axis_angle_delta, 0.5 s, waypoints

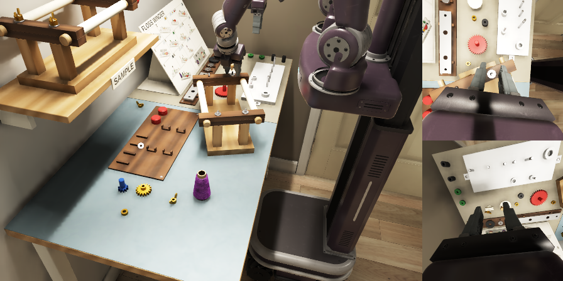R 338 -348 199, -1 0 -100, 1 100 0, 45. L 373 -46 151, -7 -46 -88, -99 15 0, 30. Base. Camera 177 1026 700, 19 -76 -63, -97 -26 1

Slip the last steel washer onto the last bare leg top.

right position: 0.0 0.1 0.0
left position: 0.1 0.3 1.7; rotation: -0.42 0.20 0.88 0.8; gripper: 3.0
base: 0.0 0.0 0.0
